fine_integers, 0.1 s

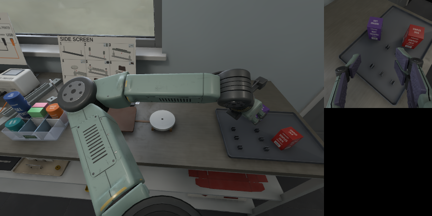R 588 -302 151, 40 -59 -70, -83 -56 0, 66. Base. Head 0 44. Camera 238 1 509, 72 0 -69, 0 -100 0
58837,-30233,15105,22934,-12263,9646,6581,0,0,0,8,7664

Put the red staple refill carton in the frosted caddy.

57080,-35589,15185,21906,-13642,9073,6582,-7,-23,-1,11,7663
